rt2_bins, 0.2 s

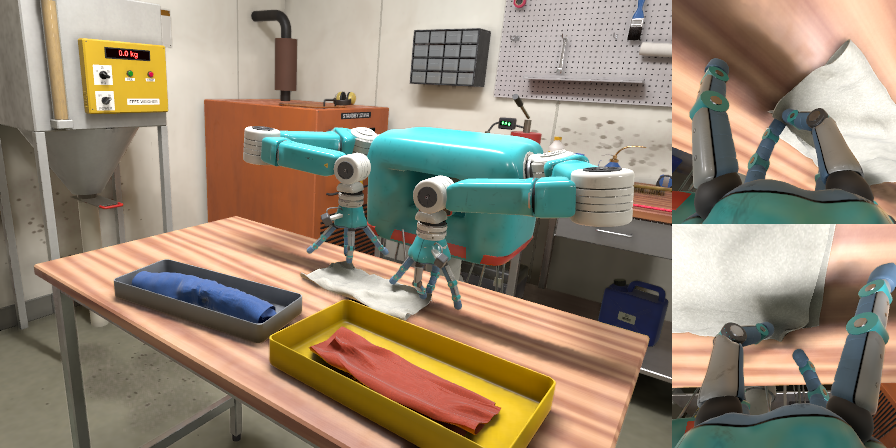R 326 -102 42, 0 0 -100, -72 -69 0, 34, tips 0 -24 123, 94 0 110, 0 24 123, -92 0 112. L 368 136 29, -1 0 -100, 100 -5 -1, 0, tips 0 7 122, 76 0 122, 0 -6 123, -83 0 119. Base. Camera 1237 571 450, -75 -59 -28, -63 78 4

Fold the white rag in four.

0 127 128 120 128 128 131 185 128 128 128 128 128 128 128 128 128 128 128 128 128 128 128 128 128 128 255 128 128 128 128 128 128 128 128 128 128 128 128 128 128 128
